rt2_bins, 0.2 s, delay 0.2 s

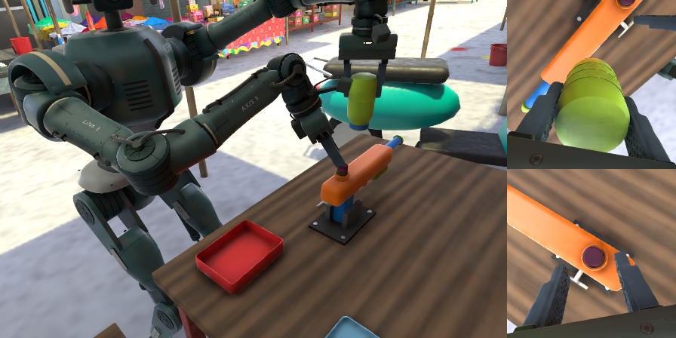R 562 60 975, 43 24 -87, 50 -87 1, 46. L 578 178 1079, 0 0 -100, -96 -27 0, 56. Base. Camera 752 -552 1313, -48 72 -50, 86 51 -7

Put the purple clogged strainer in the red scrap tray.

0 132 130 120 126 128 127 241 128 128 128 128 128 128 147 128 128 128
